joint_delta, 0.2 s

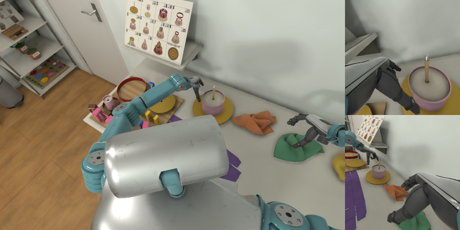R joints 62 92 -55 121 101 -48 24, 421 -319 295, -7 42 -90, 99 17 0, 81, tips 15 -2 124, 21 95 126, 4 95 125. L joints 68 22 -65 65 50 -50 55, 665 95 143, 2 -41 -91, -100 -9 3, 72, tips 15 12 123, 15 -106 124, 6 -43 75. Torso joints 334. Base. Camera -28 -77 990, 50 27 -83, 32 -94 -12

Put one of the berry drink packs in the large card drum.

R501501501501500499501501t500500500m500500500 L484554497587478479545484t500490501i500516502m500500500 B500500500
